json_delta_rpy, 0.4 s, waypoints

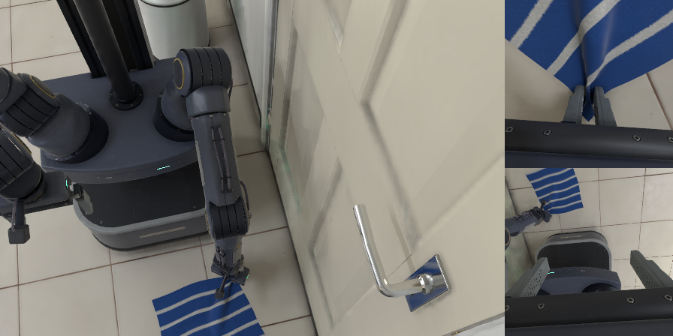R 376 -122 773, 0 0 -100, 0 -100 0, 110. L 382 178 13, 0 0 -100, -60 -80 0, 13. Camera 766 159 1645, -42 9 -90, 22 98 0

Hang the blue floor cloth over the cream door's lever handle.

{"right": {"position": {"x": 0.1, "y": 0.2, "z": 0.1}}, "left": {"position": {"x": -0.2, "y": -1.3, "z": 5.3}, "rotation": {"roll": 0.0, "pitch": 0.1, "yaw": 0.1}, "grip": 0.06}}
